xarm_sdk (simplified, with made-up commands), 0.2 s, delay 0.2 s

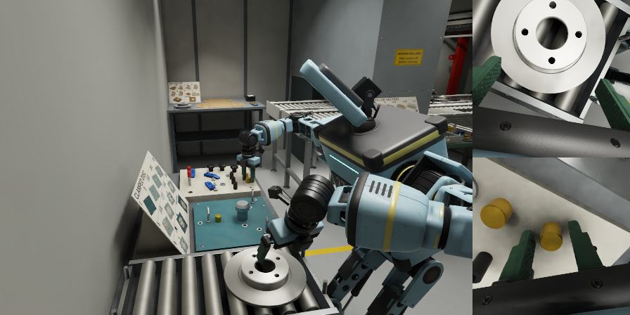R 351 -500 19, 0 1 -100, -61 79 1, 40. L 461 251 169, 9 -45 -89, -98 -20 0, 110. Base. Camera 692 805 622, -20 -92 -34, -98 21 -1
right.set_servo_cartesian([350.9, -499.6, 19.1, 179.5, 0.1, -142.6])
right.set_gripper_position(309)
left.set_servo_cartesian([460.8, 251.0, 168.9, 179.8, -27.0, -78.4])
left.set_gripper_position(850)
base.move(0.0, 0.0, 0.0)

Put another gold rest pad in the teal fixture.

right.set_servo_cartesian([350.7, -500.0, 19.1, 179.6, 0.1, -142.6])
right.set_gripper_position(77)
left.set_servo_cartesian([460.8, 251.1, 168.9, 179.8, -27.0, -78.4])
base.move(-0.1, 0.0, 0.0)
